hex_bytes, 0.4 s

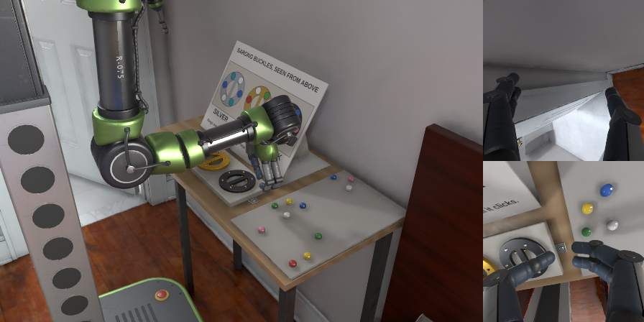R 49 693 971, -1 100 1, 42 1 -91, 22, tips 0 -20 129, 12 19 131, -12 19 131. L -303 490 1813, 9 66 75, 16 73 -66, 126, tips 0 75 145, 12 -74 147, -12 -74 147. Base. Camera 749, 0 54 84, 100 1 0

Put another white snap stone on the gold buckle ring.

8CFAE18BF8077E88D1D2C800800800800800800800800800800800800800800800000800800800800800800800800800800800800
